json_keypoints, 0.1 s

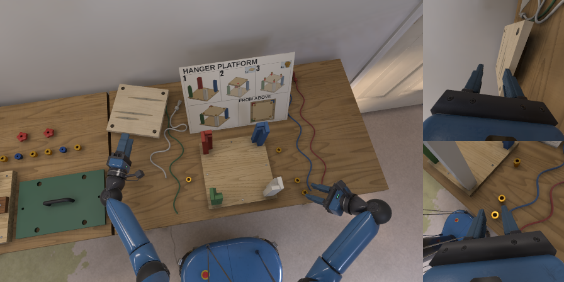R 364 -316 920, 47 51 -72, 74 -67 0, 36. L 671 338 949, 95 -30 -4, -4 1 -100, 44. Base. Camera 265 70 1940, 33 -5 -94, -16 -99 -1
{"right": {"points": [307.4, -378.1, 1006.7, 343.0, -297.7, 920.4, 384.1, -335.1, 920.4]}, "left": {"points": [556.5, 374.4, 953.5, 669.8, 338.8, 917.0, 672.1, 338.2, 981.2]}, "base": [0.0, 0.0, 0.000]}

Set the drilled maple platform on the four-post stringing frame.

{"right": {"points": [307.4, -378.1, 1006.6, 342.9, -297.6, 920.3, 384.1, -335.1, 920.3]}, "left": {"points": [557.6, 373.5, 941.2, 670.8, 337.7, 904.7, 673.1, 337.1, 968.9]}, "base": [0.0, -0.1, 0.000]}
